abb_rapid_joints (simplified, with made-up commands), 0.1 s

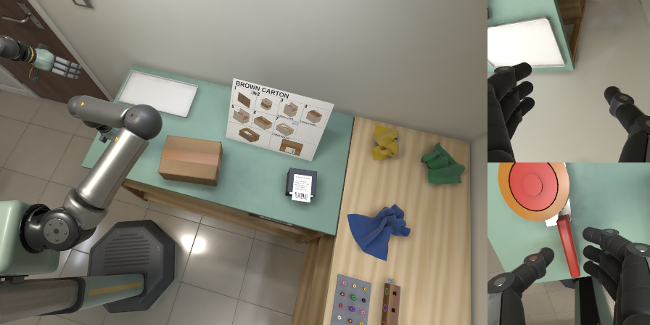R joints 112 43 -119 118 -68 1 -81, 491 -217 131, 11 0 -99, -45 -89 -5, 34, tips 0 -27 145, 23 25 146, 0 25 146, -23 25 146. L joints 100 1 -100 36 -63 20 8, 781 -19 250, 31 -38 -87, 59 79 -14, 84, tips 0 52 145, 23 -50 147, 0 -50 147, -23 -50 147. Torso joints 750. Base. Camera -60 -707 1224, 34 -2 -94, -7 -100 0
T_ROB_R: MoveAbsJ [111.8,43.4,-119.5,118.4,-68.3,0.9,-80.5], v10, fine, tool0;
T_ROB_R: g_MoveTo 33.5;
T_ROB_R: Set_thumb [0.0,-26.5,145.0];
T_ROB_R: Set_index [23.0,24.6,146.1];
T_ROB_R: Set_middle [0.0,24.7,146.3];
T_ROB_R: Set_ring [-23.0,24.7,146.3];
T_ROB_L: MoveAbsJ [100.1,1.0,-99.5,35.8,-62.7,20.1,7.8], v10, fine, tool0;
T_ROB_L: g_MoveTo 84.1;
T_ROB_L: Set_thumb [0.0,52.1,145.2];
T_ROB_L: Set_index [23.0,-49.7,146.7];
T_ROB_L: Set_middle [0.0,-49.7,146.9];
T_ROB_L: Set_ring [-23.0,-49.6,146.6];
Set_torso [750.5];
Set_base [0.0,0.0,0.0];

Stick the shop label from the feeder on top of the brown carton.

T_ROB_R: MoveAbsJ [112.2,51.3,-119.5,125.2,-67.2,-9.6,-63.8], v400, fine, tool0;
T_ROB_R: g_MoveTo 34.0;
T_ROB_R: Set_thumb [0.0,-26.8,145.0];
T_ROB_R: Set_index [23.0,25.1,146.1];
T_ROB_R: Set_middle [0.0,25.3,146.2];
T_ROB_R: Set_ring [-23.0,25.5,146.2];
T_ROB_L: MoveAbsJ [100.1,1.1,-99.5,35.9,-62.7,20.0,7.9], v10, fine, tool0;
T_ROB_L: g_MoveTo 84.2;
T_ROB_L: Set_thumb [0.0,51.7,145.2];
T_ROB_L: Set_index [23.0,-49.4,147.0];
T_ROB_L: Set_middle [0.0,-49.6,146.9];
T_ROB_L: Set_ring [-23.0,-49.4,146.6];
Set_base [0.0,0.1,0.0];
